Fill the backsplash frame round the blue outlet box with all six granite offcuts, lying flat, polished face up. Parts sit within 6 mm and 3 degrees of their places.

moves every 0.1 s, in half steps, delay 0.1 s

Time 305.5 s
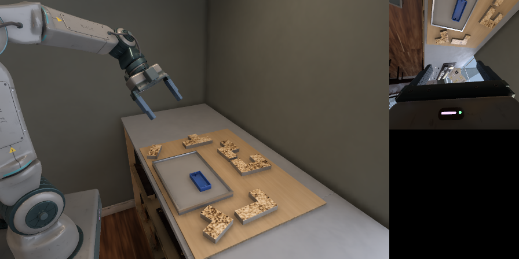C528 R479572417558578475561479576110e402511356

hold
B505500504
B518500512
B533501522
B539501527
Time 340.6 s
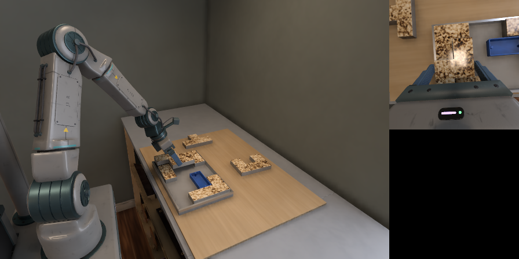C528 R480648460540590518542500409099e415526411

R500508500
R499508497
R499508497
R500508500
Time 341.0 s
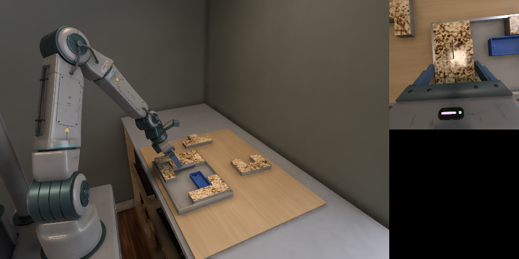C528 R480650460540590518542500409099e415527413

R500508500
R500508500
R498506499
R498504499
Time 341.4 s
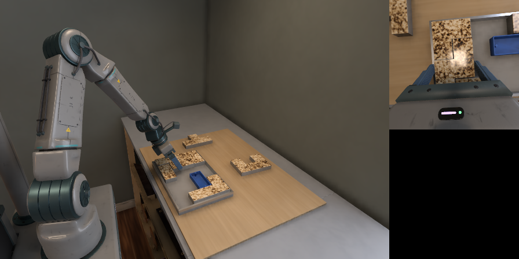C528 R480652460540590518542500409099e415528415

hold
hold
R501500498498500499510
R501500498498500499508
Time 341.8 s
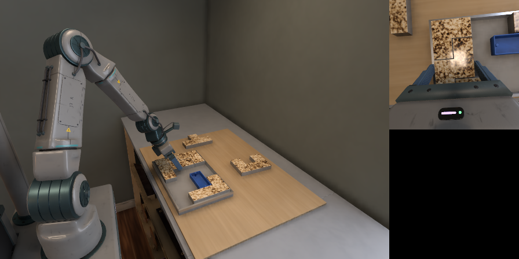C528 R480652460540590519542500409100e415529415

hold
hold
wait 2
R500494500
R500486500
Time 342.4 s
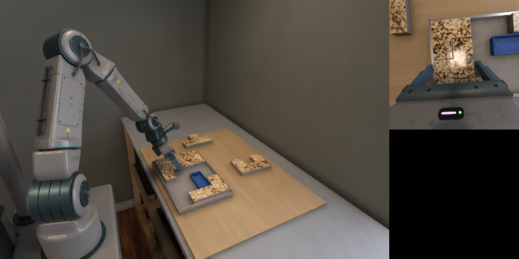C528 R480652460541590518542499409107e415529415

R498470499
R499458502
R506456513
R513466533
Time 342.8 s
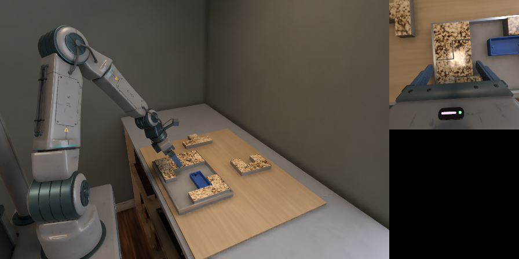C528 R480646460541590518542499409107e414525410

R526482563
R533492591501500498504
R540498607501502498500
R540498614
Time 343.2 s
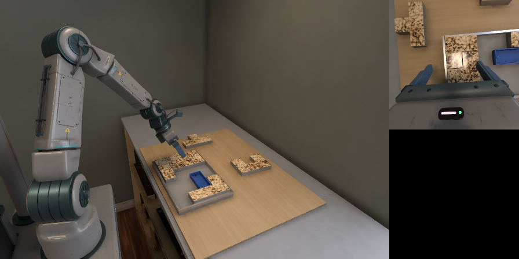C528 R485643474541589518542499409110e417531417

R540498614
R540498614502500501500
R541500612
R540504609503502499500
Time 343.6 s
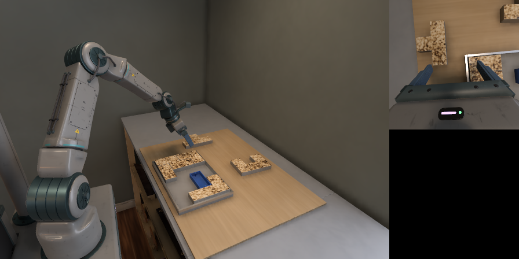C528 R494643500540590518541500409110e425542430

R533512594
R524516574
R514514543
R509508517
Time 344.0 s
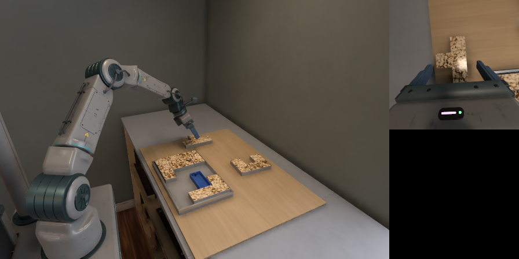C528 R499645515541590518540500408110e430555439

R501504503
hold
hold
hold
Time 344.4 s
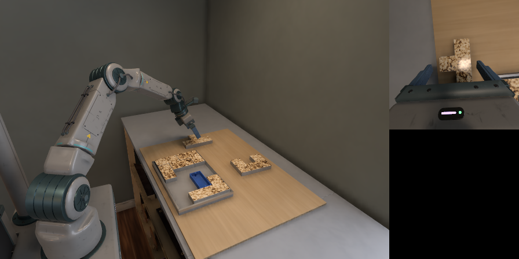C528 R500646516541589518540500408110e430555439

R503508499499500502500
R505518499
R510528499499500502500
R511530502499500502500
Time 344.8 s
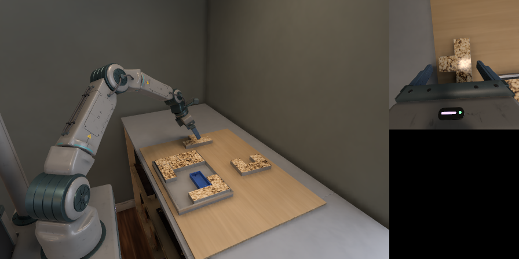C528 R501649516540590518540500408110e432557440

R513530505
R513528505
R508520502
R503508502
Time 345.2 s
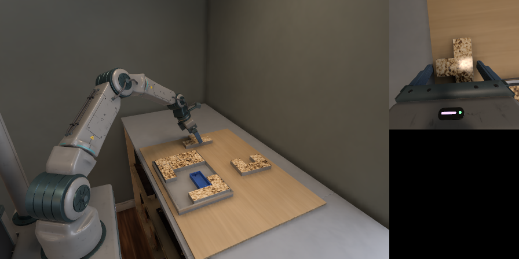C528 R503655516539590517540500408110e434561442

R502502501
hold
hold
R500500500500500500460
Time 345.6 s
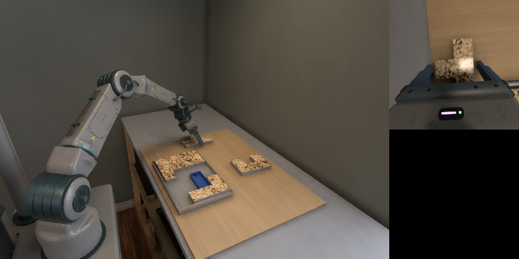C528 R503655517539590517540500408110e434562442

R500500500500500500460
R500500500500500500460
R500500500500500500490
R500500500500500500490
R500500500500500500490
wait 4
R500494500
R500486500
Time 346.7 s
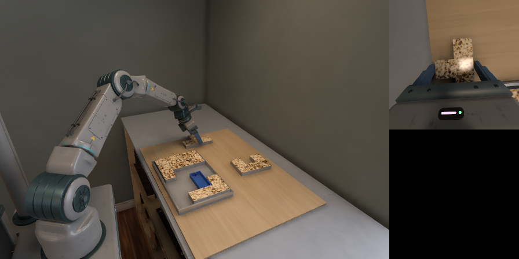C528 R503655517539590517540500408098e434562442

R499466497
R501444491500502500500
R498428471500512500500
R495428446501524498500
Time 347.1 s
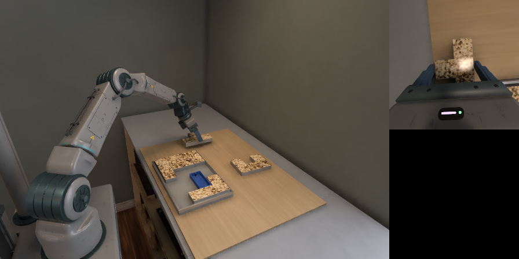C528 R503648516539590517539500408098e433556439

R492444414501536498500
R490464390501546498500
R491482377500552500500
R489490376500554500500
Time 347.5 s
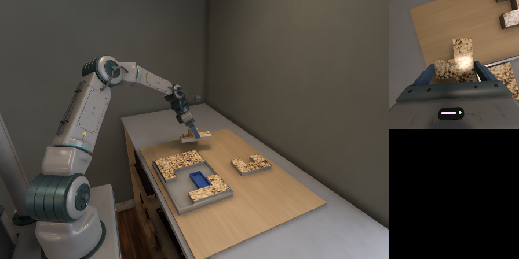C528 R502639495543590504508501400098e424545432

R487496375500556500500
R487498375500556500500
R487498375498556499500
R486500374497554501500
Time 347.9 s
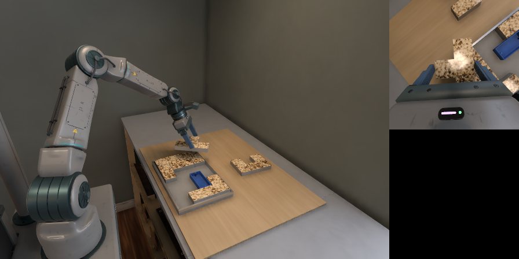C528 R499638473542590490475501403098e416539428

R485500375498554499500
R485498375500554500500
R484498377500556500500
R484500377499556502500
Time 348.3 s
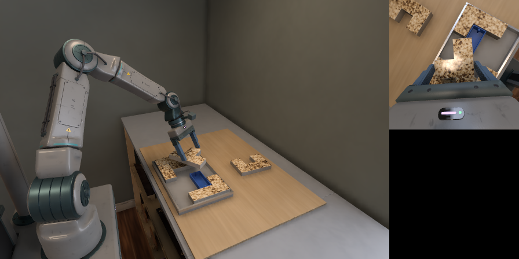C528 R496638448536590475441501419098e413535423

R484506377497554501500
R483512382497552501500
R484518400497544501500
R488520426499534502500
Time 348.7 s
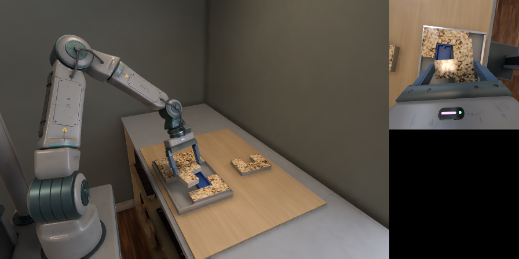C528 R493640424523590463415500447098e413534421

R495514458500518500500
R498508483500508500500
hold
hold
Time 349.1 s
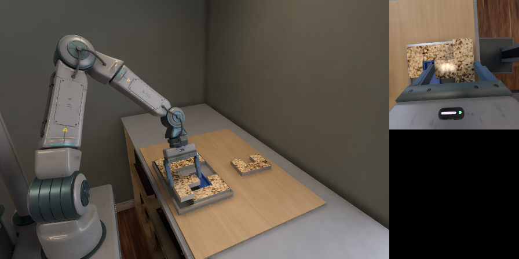C528 R492644416519590460409500458098e415534422

hold
hold
R498500499
R499504497497500501500
R499508497
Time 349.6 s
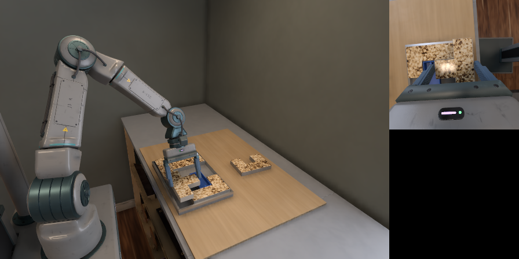C528 R492644416519590460409500458098e415535423

R499508497498500503500
R499508497
R499508497
R499508502
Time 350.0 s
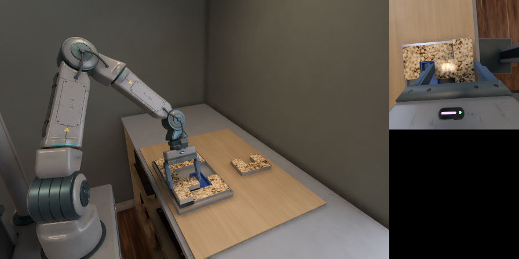C528 R492646415517589459409498458098e416536424

R499508502
R500508500
R500508500
R498508499
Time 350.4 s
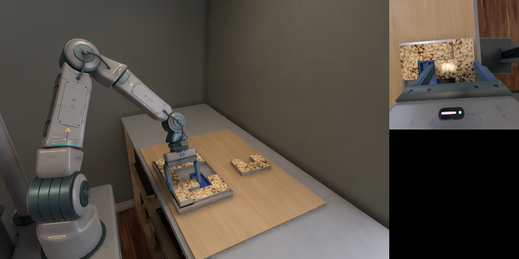C528 R492649415517589459409498458098e417537425

R500508500
R500506500
R500502500
hold
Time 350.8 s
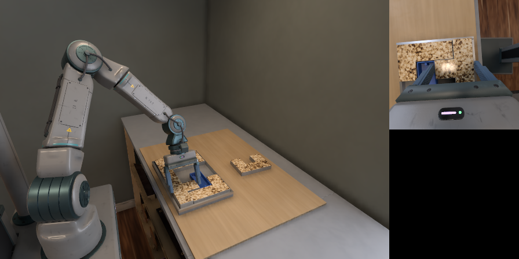C528 R492651415517589459409498458098e417538426

hold
R500500500500500500510
R500500500500500500508
hold
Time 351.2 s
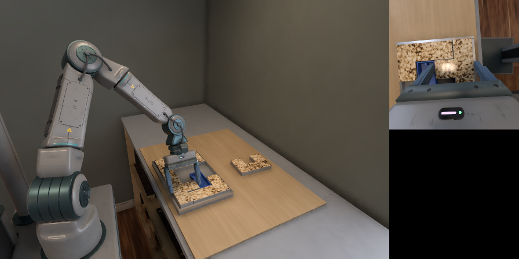C528 R492651415518589459409498458106e417538426

hold
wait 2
R498496499
R502488501500498500500
R513474505500492500500
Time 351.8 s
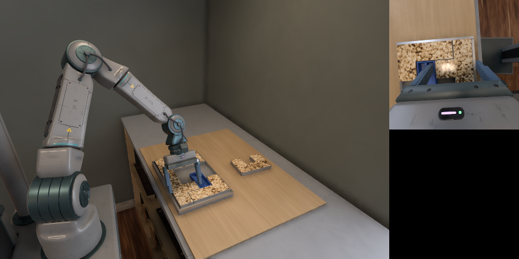C528 R492650415518589459410498457106e417537426

R529464514498482499500
R557466529498466499500
R583476544500452500460
R600488551500442500500
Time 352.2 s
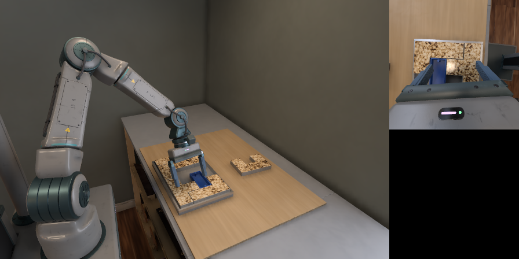C528 R502643421526589463421498439096e420535423

R604494556500438500500
R603498558501438498500
R605500559501438498500
R603500558500438500500
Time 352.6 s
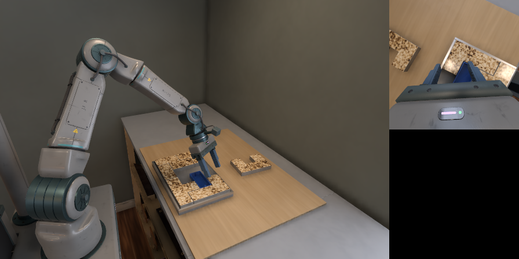C528 R526643434540589480459498409066e434536422

R603500558500438500500
R602500559500436500500
R600502558500436500500
R597504559500438500500
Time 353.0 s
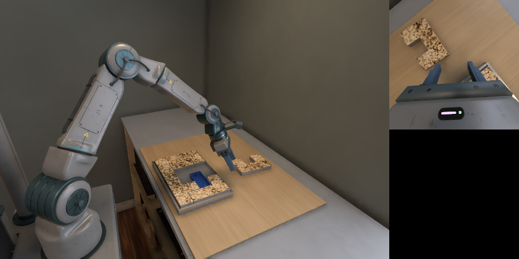C528 R544643445544590496496498400066e452539417

R594508557502440501500
R580516549502448501500
R560518535503460499500
R534516522501476498500
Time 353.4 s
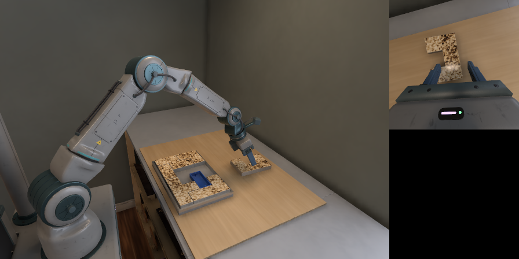C528 R561646455542590514533499406066e470545410

R513510510500490500500
hold
hold
R498502499
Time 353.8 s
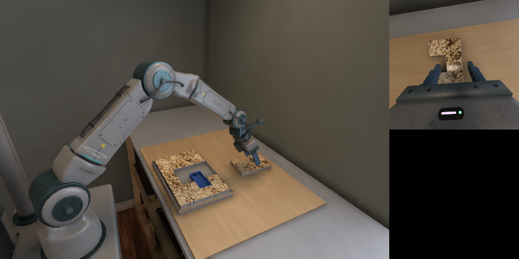C528 R562647456542590515535499406066e472547409

hold
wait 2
R504508500502500501500
R508516502
R512526503503500502500
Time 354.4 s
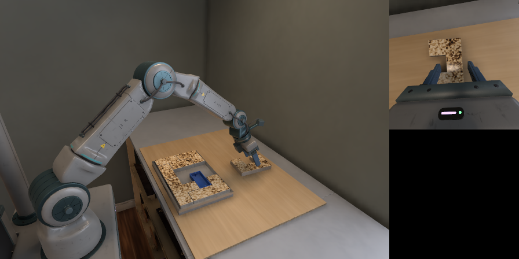C528 R563648455541590515535500406066e474548409

R510528506
R511528504
R511526504
R510516503
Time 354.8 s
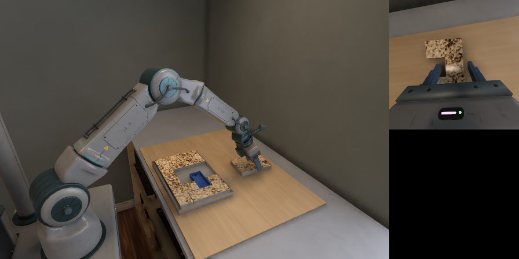C528 R565654457541590517535501406066e477552410

R503508502
R500502500
R500500500500500500460
R500500500500500500460
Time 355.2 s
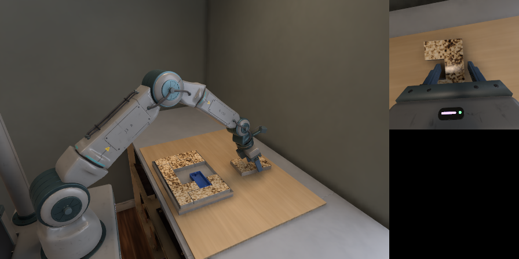C528 R566655457541590517535501406048e478553410

R500500500500500500460
R500500500500500500490
R500500500500500500490
R500500500500500500490
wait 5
R500494500
R500486500
R500464500
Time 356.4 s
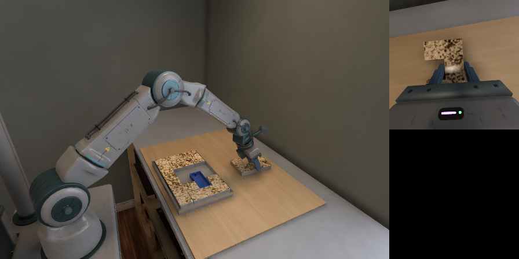C528 R566655457540590516535501406048e477553410

R497440501502496501500
R488428500503484499500
R476430498500470500500
R464450498500456500500
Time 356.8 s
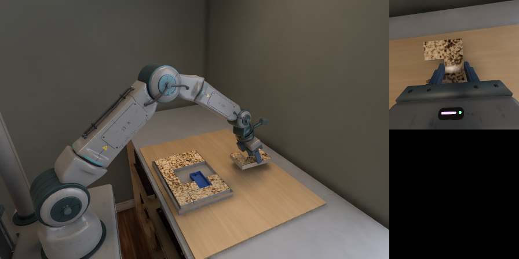C528 R563641457538590522548501412048e475546404

R456470500500444500500
R453490498500438500500
R450496499500436500500
R448498498499436502500
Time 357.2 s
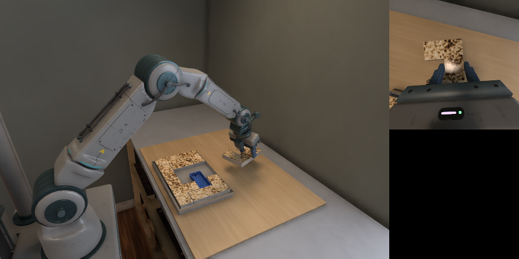C528 R554639457528590534577501436048e479540390

R448500498499436502500
R448500498501436503500
R448500498502434501500
R448498498502434501500
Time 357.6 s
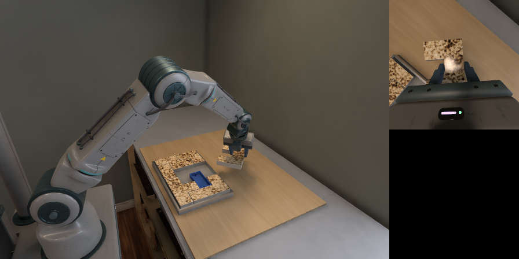C528 R543639456507590544598500483048e484542378

R446500497499436502500
R447500495499438502500
R448498493501436503500
R448498493501436503500
